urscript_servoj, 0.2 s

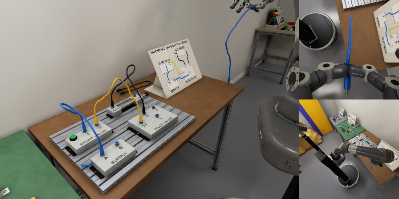R joints 80 41 0 37 -53 159 -110, 230 -566 491, 21 31 -93, 82 -57 -1, 0, tips 0 -14 158, 30 95 176, 0 7 161, -30 95 176. Torso joints 780. Base. Camera 289 616 590, 34 -80 -50, -92 -39 -1
servoj([1.3968, 0.7170, -0.0032, 0.6539, -0.9267, 2.7794, -1.9135])
rq_move(255)
set_thumb([0.000, -0.014, 0.158])
set_index([0.030, 0.095, 0.176])
set_middle([0.000, 0.007, 0.161])
set_ring([-0.030, 0.095, 0.176])
set_torso([0.780])
set_base([0.000, 0.000, 0.0000])

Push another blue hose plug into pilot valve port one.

servoj([1.3976, 0.7168, -0.0029, 0.6542, -0.9270, 2.7804, -1.9146])
set_thumb([0.000, 0.001, 0.149])
set_middle([0.000, -0.017, 0.144])
set_base([-0.009, 0.000, 0.0005])
